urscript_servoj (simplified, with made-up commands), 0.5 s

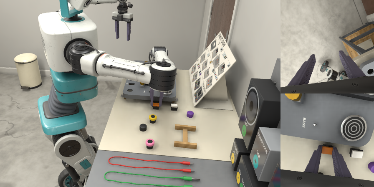R joints 92 52 -100 120 -93 82 6, 387 -207 32, 0 0 -100, 88 -48 0, 30. L joints 119 68 -115 89 -79 93 -120, 460 439 145, 0 0 -100, 65 -76 0, 70. Torso joints 366. Base. Camera -120 -1121 720, 36 78 -52, 91 -41 2
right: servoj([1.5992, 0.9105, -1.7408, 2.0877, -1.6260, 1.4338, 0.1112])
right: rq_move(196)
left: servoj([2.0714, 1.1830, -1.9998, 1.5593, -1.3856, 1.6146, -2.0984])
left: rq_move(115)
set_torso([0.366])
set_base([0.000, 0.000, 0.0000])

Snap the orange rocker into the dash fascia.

right: servoj([1.6736, 0.9068, -1.6757, 2.1019, -1.5256, 1.5181, 0.1225])
right: rq_move(215)
